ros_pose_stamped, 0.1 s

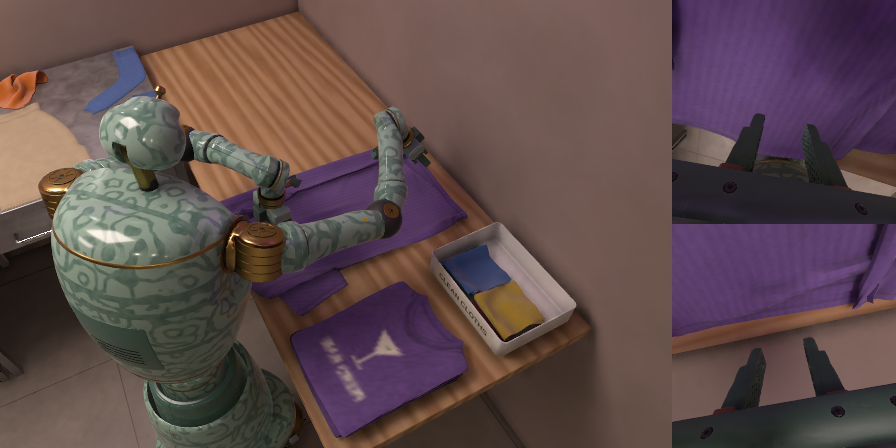R 700 -436 901, 42 -37 -83, 66 75 0, 41. L 305 -140 887, -11 8 -99, -55 -84 0, 40. Base. Camera -457 -648 1984, 59 25 -77, 35 -93 -3
right_pose: {position: {x: 0.6997, y: -0.4363, z: 0.9006}, orientation: {x: 0.338, y: 0.894, z: -0.103, w: 0.276}}
right_gripper: {position: 0.0405}
left_pose: {position: {x: 0.3051, y: -0.1403, z: 0.8872}, orientation: {x: -0.956, y: 0.286, z: 0.064, w: 0.021}}
left_gripper: {position: 0.0399}
base: {forward: 0.0000, left: 0.0000, turn_left: 0.000}

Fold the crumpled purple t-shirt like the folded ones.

right_pose: {position: {x: 0.6997, y: -0.4361, z: 0.9008}, orientation: {x: 0.338, y: 0.894, z: -0.103, w: 0.276}}
left_pose: {position: {x: 0.3049, y: -0.1402, z: 0.8873}, orientation: {x: -0.956, y: 0.286, z: 0.064, w: 0.021}}
base: {forward: -0.0050, left: -0.0058, turn_left: 0.002}
